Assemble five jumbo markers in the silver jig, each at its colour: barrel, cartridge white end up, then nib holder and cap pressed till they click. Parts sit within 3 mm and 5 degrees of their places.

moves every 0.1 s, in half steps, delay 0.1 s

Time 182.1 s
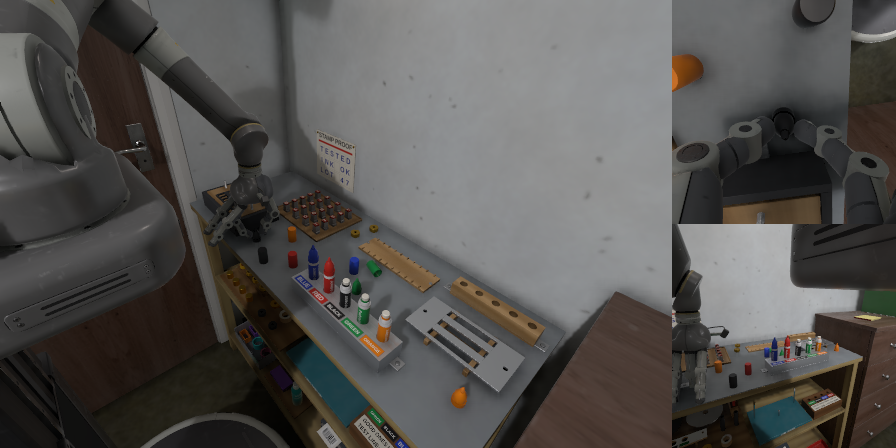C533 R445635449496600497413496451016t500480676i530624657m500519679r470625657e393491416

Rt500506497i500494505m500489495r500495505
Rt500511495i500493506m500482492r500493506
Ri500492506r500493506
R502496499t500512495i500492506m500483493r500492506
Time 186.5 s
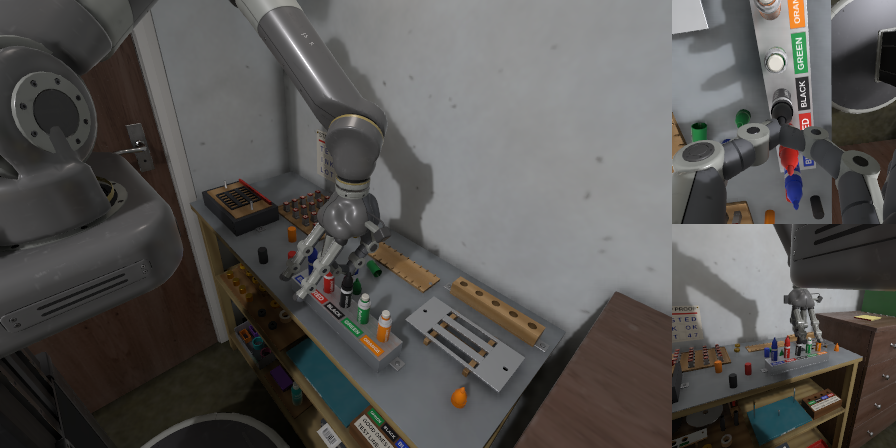C533 R507610379497600498413497450000t500489672i530612668m500502668r470614665e446472411

R505546494t500516493i500502499m500480494r500493505
R506502501500500500500i500502498m500479493r500492505
Rt500517492r500492505
Rt500519490i500502499m500477488r500494503
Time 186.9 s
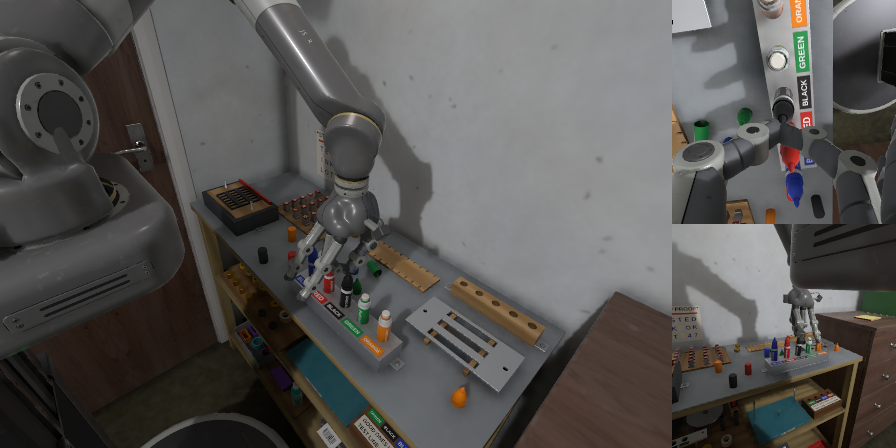C533 R508610380498600498413498450000t500487674i530608670m500501670r470606670e445472410

Rt500522488i500503498m500476487r500494503
Rt500523488i500503498m500475486r500495503
R502504496t500524487m500474485r500496502
R500504497r500497502
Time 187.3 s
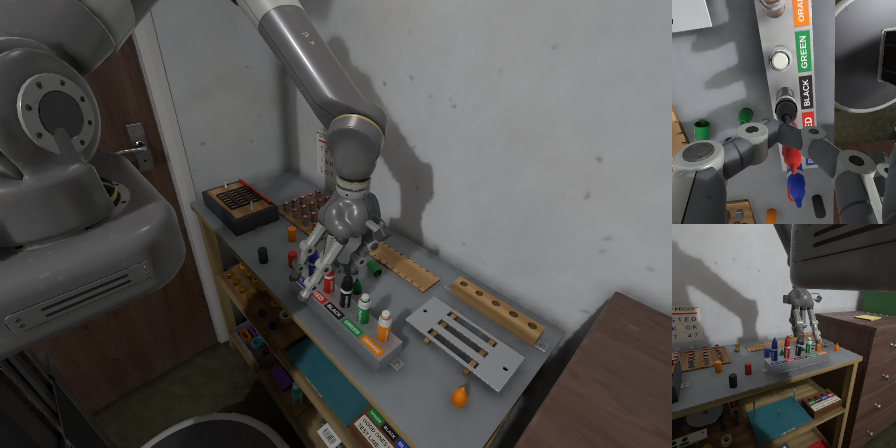C533 R508610380498600498413497450000t500486674i530611668m500501671r470601674e446472410

R499502498t500525486i500499501m500474484r500497501
R500500500t500525485m500473483
Rt500519489i500494504m500480488r500491504
Rt500497501i500514488m500512507r500527482
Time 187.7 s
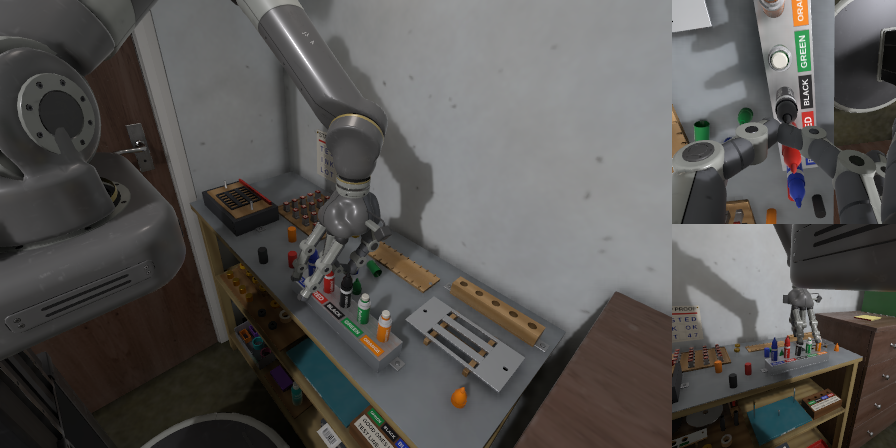C533 R508610380498600498413497450000t500486674i530609670m500502671r470597675e446472410

Ri500517487
Rt500497501m500513507
Rm500509505
Rt500500501m500507504
